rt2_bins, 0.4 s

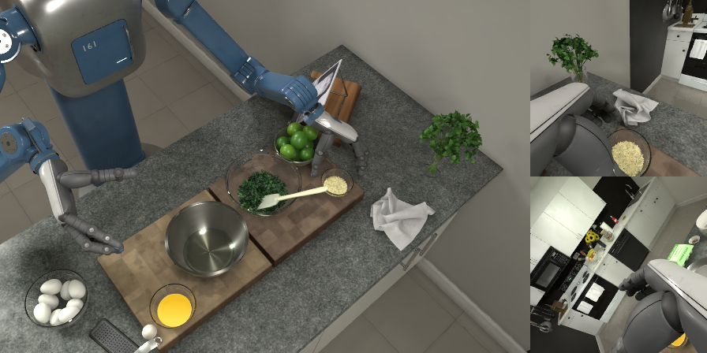R 757 -261 460, 69 71 -16, 67 -70 -23, 136, tips 21 -15 175, 30 148 177, 6 149 178, -18 150 173, -40 147 146. L 861 374 147, 41 -28 -87, -57 -82 0, 126, tips 21 7 177, 30 -140 178, 6 -140 178, -18 -141 173, -40 -141 149. Camera 1332 -397 1390, -40 39 -83, 64 76 5

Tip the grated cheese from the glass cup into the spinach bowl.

0 128 128 128 128 128 128 0 128 128 128 128 128 128 128 128 128 128 128 128 128 128 128 130 126 99 128 129 128 20 128 128 128 128 128 128 128 128 128 128 128 128 128 128 128
